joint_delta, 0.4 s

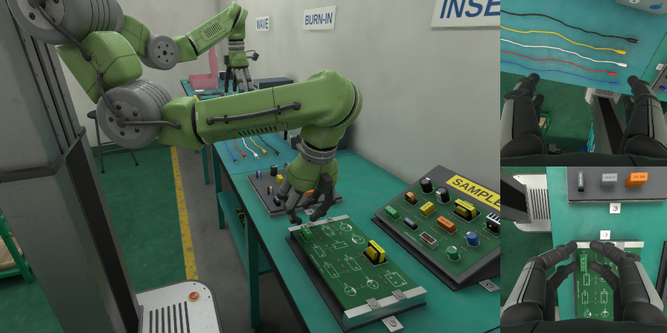R joints 22 -12 25 87 145 133 111, 400 -267 883, 0 24 -97, 100 1 0, 17, tips 18 -17 147, 18 17 147, -18 17 147, -18 -17 147. L joints 23 -20 63 70 117 151 -166, 430 348 1016, -1 0 -100, 18 -98 0, 126, tips 18 74 147, 18 -74 147, -18 -74 147, -18 74 147. Torso joints 846. Base. Camera 165 -694 1227, 25 86 -44, 96 -29 -3

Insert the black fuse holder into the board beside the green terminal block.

R369467485563525474652500t500500500i500500500m500500500r500501500 B500500500
